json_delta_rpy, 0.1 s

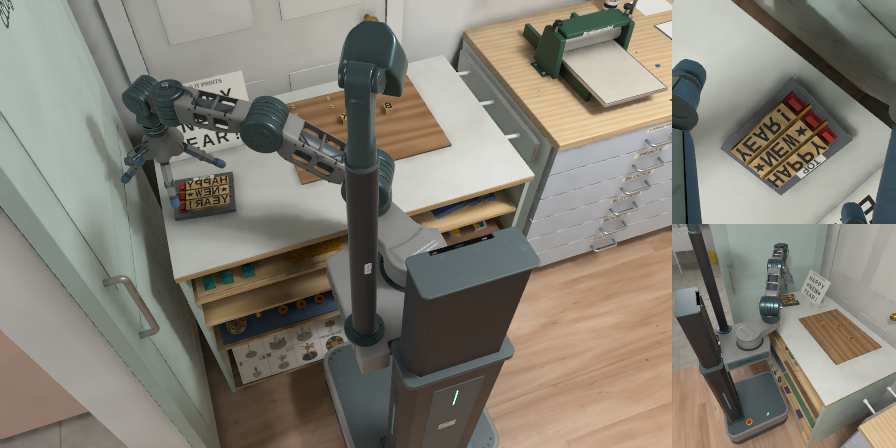R 478 497 154, 0 0 -100, 99 -13 0, 160, tips 0 -94 158, 124 0 139, 0 93 158, -124 0 138. Base. Camera -624 350 1206, 60 -15 -78, -30 -95 -5

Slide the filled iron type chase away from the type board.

{"done": true}
